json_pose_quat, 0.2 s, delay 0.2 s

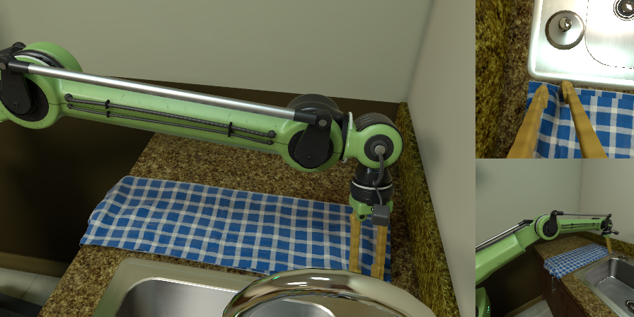R 1095 74 931, 13 -28 -95, -91 -41 0, 21. Camera 1025 -463 1555, -24 77 -59, 95 30 0
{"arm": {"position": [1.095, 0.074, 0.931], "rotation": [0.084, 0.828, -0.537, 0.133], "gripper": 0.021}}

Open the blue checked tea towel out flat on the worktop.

{"arm": {"position": [1.099, 0.075, 0.930], "rotation": [0.085, 0.829, -0.537, 0.132], "gripper": 0.006}}
